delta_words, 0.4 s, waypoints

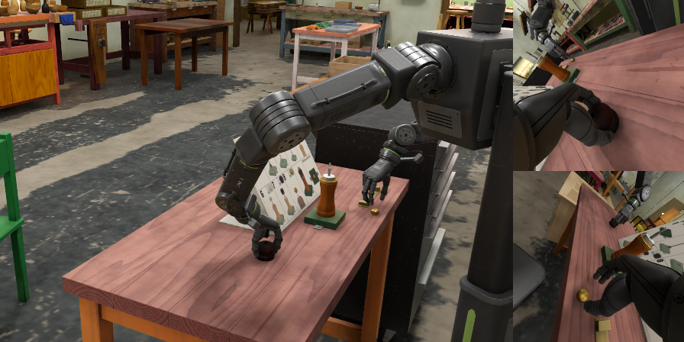R 381 638 1551, 0 100 0, -81 0 -59, 39, tips 12 13 104, 20 65 106, 5 65 105, -8 34 55, -18 33 50. L 51 672 1266, 0 100 6, -81 3 -58, 39, tips 13 -11 104, 20 -62 106, 6 -62 106, -8 -34 49, -18 -33 45. Base. Camera 690, 1 34 94, 100 -4 0

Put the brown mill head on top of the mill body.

R right 0t500501500i500500500m500500500r500500500l500500500 L right 7 up 50 away 9 tipaway 0 close 15t501488499i499507499m500506499r499499498l500499498 B500500500
